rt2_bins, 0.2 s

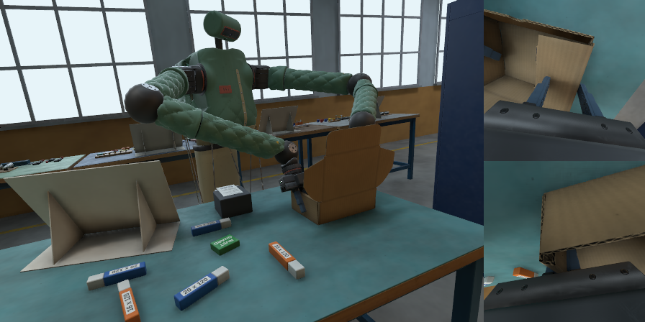R 760 -120 832, 51 -11 -85, 20 98 0, 9. L 799 87 885, -1 -22 -98, 20 95 -22, 54. Base. Camera 1352 -713 1203, -83 51 -22, 54 84 -10

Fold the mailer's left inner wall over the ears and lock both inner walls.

0 128 128 128 128 128 128 255 129 126 123 148 111 129 130 128 128 128
